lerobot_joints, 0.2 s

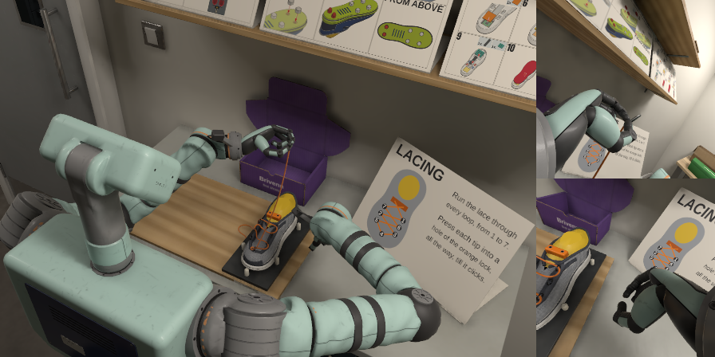R joints 56 56 -63 107 72 -73 108, 491 -147 133, -12 38 -92, 96 -20 -21, 3, tips 15 28 90, 16 51 92, 6 37 63. L joints 44 16 -23 109 63 -48 85, 481 -73 419, -8 -99 -10, -97 10 -21, 0, tips 15 -33 90, 17 -45 91, 5 -38 53. Torso joints 358. Base. Camera -366 -492 1150, 66 37 -65, 49 -87 0
{"right_j1.pos": 56.1, "right_j2.pos": 56.1, "right_j3.pos": -63.2, "right_j4.pos": 106.9, "right_j5.pos": 72.0, "right_j6.pos": -73.3, "right_j7.pos": 107.6, "right_grip.pos": 4, "right_thumb_x.pos": 14.7, "right_thumb_y.pos": 28.4, "right_thumb_z.pos": 90.2, "right_index_x.pos": 15.5, "right_index_y.pos": 51.3, "right_index_z.pos": 92.0, "right_middle_x.pos": 5.6, "right_middle_y.pos": 36.8, "right_middle_z.pos": 62.6, "left_j1.pos": 44.4, "left_j2.pos": 16.2, "left_j3.pos": -22.6, "left_j4.pos": 108.8, "left_j5.pos": 62.6, "left_j6.pos": -47.9, "left_j7.pos": 85.5, "left_grip.pos": 0, "left_thumb_x.pos": 15.0, "left_thumb_y.pos": -32.5, "left_thumb_z.pos": 90.3, "left_index_x.pos": 16.5, "left_index_y.pos": -44.8, "left_index_z.pos": 91.3, "left_middle_x.pos": 5.3, "left_middle_y.pos": -37.9, "left_middle_z.pos": 53.0, "t1.pos": 357.9, "forward.pos": 0.0, "left.pos": 0.0, "turn_left.pos": 0.0}

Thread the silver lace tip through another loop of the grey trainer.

{"right_j1.pos": 56.1, "right_j2.pos": 56.1, "right_j3.pos": -63.1, "right_j4.pos": 107.1, "right_j5.pos": 72.0, "right_j6.pos": -73.4, "right_j7.pos": 107.8, "right_grip.pos": 3, "right_thumb_x.pos": 14.9, "right_thumb_y.pos": 28.8, "right_thumb_z.pos": 90.2, "right_index_x.pos": 15.5, "right_index_y.pos": 51.4, "right_index_z.pos": 91.9, "right_middle_x.pos": 5.6, "right_middle_y.pos": 36.8, "right_middle_z.pos": 62.7, "left_j1.pos": 45.7, "left_j2.pos": 15.6, "left_j3.pos": -22.1, "left_j4.pos": 108.7, "left_j5.pos": 61.9, "left_j6.pos": -49.1, "left_j7.pos": 87.2, "left_grip.pos": 0, "left_thumb_x.pos": 16.0, "left_thumb_y.pos": -37.1, "left_thumb_z.pos": 87.8, "left_index_x.pos": 16.8, "left_index_y.pos": -40.3, "left_index_z.pos": 88.8, "left_middle_x.pos": 5.3, "left_middle_y.pos": -37.9, "left_middle_z.pos": 53.0, "t1.pos": 357.7, "forward.pos": 0.0, "left.pos": -0.1, "turn_left.pos": 0.0}
